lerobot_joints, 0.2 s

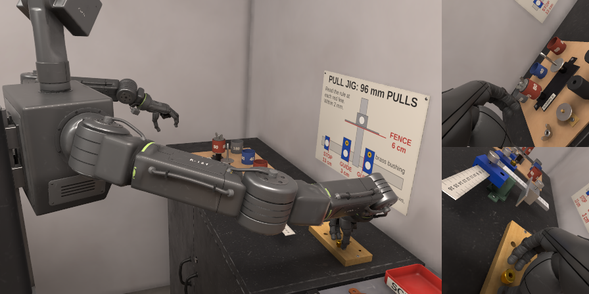R joints 71 52 -78 52 118 -66 -73, 596 -373 35, 0 0 -100, 46 89 0, 29, tips 13 19 105, 20 60 105, 5 60 105, -8 34 56, -18 33 50. L joints 99 90 -104 118 61 -37 18, 513 379 161, 32 12 -94, -90 36 -26, 53, tips 12 -6 104, 20 -72 105, 5 -72 106, -8 -34 56, -18 -33 50. Torso joints 768. Base. Camera -132 -866 561, 55 77 -33, 81 -58 2
{"right_j1.pos": 71.2, "right_j2.pos": 51.9, "right_j3.pos": -78.1, "right_j4.pos": 52.3, "right_j5.pos": 118.4, "right_j6.pos": -66.0, "right_j7.pos": -73.3, "right_grip.pos": 35, "right_thumb_x.pos": 12.7, "right_thumb_y.pos": 18.8, "right_thumb_z.pos": 104.6, "right_index_x.pos": 19.7, "right_index_y.pos": 59.9, "right_index_z.pos": 105.3, "right_middle_x.pos": 5.2, "right_middle_y.pos": 59.9, "right_middle_z.pos": 105.0, "right_ring_x.pos": -8.0, "right_ring_y.pos": 34.0, "right_ring_z.pos": 55.5, "right_little_x.pos": -18.2, "right_little_y.pos": 33.3, "right_little_z.pos": 50.2, "left_j1.pos": 99.4, "left_j2.pos": 89.6, "left_j3.pos": -103.7, "left_j4.pos": 117.9, "left_j5.pos": 61.2, "left_j6.pos": -37.2, "left_j7.pos": 17.9, "left_grip.pos": 66, "left_thumb_x.pos": 12.4, "left_thumb_y.pos": -6.1, "left_thumb_z.pos": 104.5, "left_index_x.pos": 19.8, "left_index_y.pos": -72.2, "left_index_z.pos": 105.3, "left_middle_x.pos": 5.4, "left_middle_y.pos": -72.1, "left_middle_z.pos": 105.6, "left_ring_x.pos": -8.0, "left_ring_y.pos": -33.7, "left_ring_z.pos": 55.7, "left_little_x.pos": -17.8, "left_little_y.pos": -32.9, "left_little_z.pos": 50.2, "t1.pos": 767.6, "forward.pos": 0.0, "left.pos": 0.0, "turn_left.pos": 0.0}

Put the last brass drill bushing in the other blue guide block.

{"right_j1.pos": 70.9, "right_j2.pos": 51.8, "right_j3.pos": -78.1, "right_j4.pos": 52.1, "right_j5.pos": 118.5, "right_j6.pos": -65.8, "right_j7.pos": -73.6, "right_grip.pos": 35, "right_thumb_x.pos": 12.7, "right_thumb_y.pos": 18.8, "right_thumb_z.pos": 104.6, "right_index_x.pos": 19.9, "right_index_y.pos": 60.1, "right_index_z.pos": 105.3, "right_middle_x.pos": 5.2, "right_middle_y.pos": 59.9, "right_middle_z.pos": 105.0, "right_ring_x.pos": -8.0, "right_ring_y.pos": 34.0, "right_ring_z.pos": 55.6, "right_little_x.pos": -18.1, "right_little_y.pos": 33.1, "right_little_z.pos": 49.7, "left_j1.pos": 99.4, "left_j2.pos": 89.6, "left_j3.pos": -103.7, "left_j4.pos": 117.9, "left_j5.pos": 61.3, "left_j6.pos": -37.3, "left_j7.pos": 17.9, "left_grip.pos": 66, "left_thumb_x.pos": 12.4, "left_thumb_y.pos": -6.0, "left_thumb_z.pos": 104.5, "left_index_x.pos": 19.8, "left_index_y.pos": -72.4, "left_index_z.pos": 105.3, "left_middle_x.pos": 5.4, "left_middle_y.pos": -72.3, "left_middle_z.pos": 105.6, "left_ring_x.pos": -8.0, "left_ring_y.pos": -33.8, "left_ring_z.pos": 55.8, "left_little_x.pos": -17.8, "left_little_y.pos": -33.1, "left_little_z.pos": 49.9, "t1.pos": 767.6, "forward.pos": 0.0, "left.pos": 0.0, "turn_left.pos": 0.0}
